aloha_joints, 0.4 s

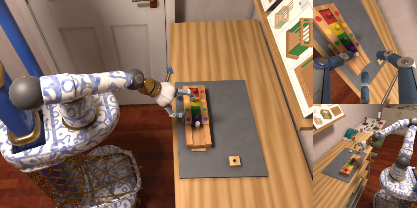R joints 116 42 103 137 -86 28 122, 467 -187 202, 70 -11 -71, 11 -96 26, 56, tips 0 -36 146, 31 18 146, -31 18 147. Torso joints 535. Base. Camera 203 -817 1093, 14 59 -79, 95 -31 -6
[2.026, 0.742, 1.789, 2.382, -1.509, 0.486, 2.133, 0.39, 0.000, -0.036, 0.146, 0.031, 0.018, 0.146, -0.031, 0.018, 0.147, 0.535, 0.000, 0.000, 0.000]

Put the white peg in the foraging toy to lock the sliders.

done
